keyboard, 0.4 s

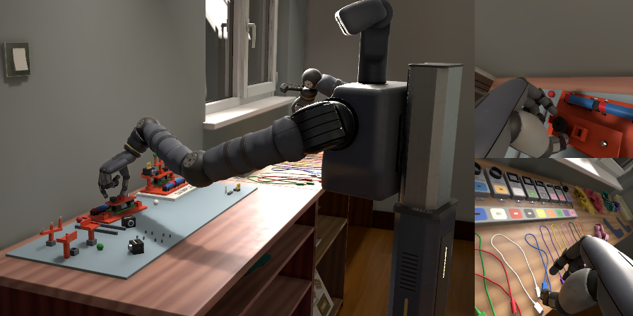R 243 340 2163, 8 100 4, -27 -1 96, 13, tips 15 27 124, 15 66 126, 7 44 74, -10 40 66, -22 39 60. L -363 468 1652, 0 100 1, 95 0 32, 19, tips 15 -23 125, 15 -70 125, 7 -43 74, -10 -40 65, -21 -39 59. Base. Camera 551, 0 21 98, 100 -2 0

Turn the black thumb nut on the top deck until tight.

R> x1 L> f6 s1 q1 x1
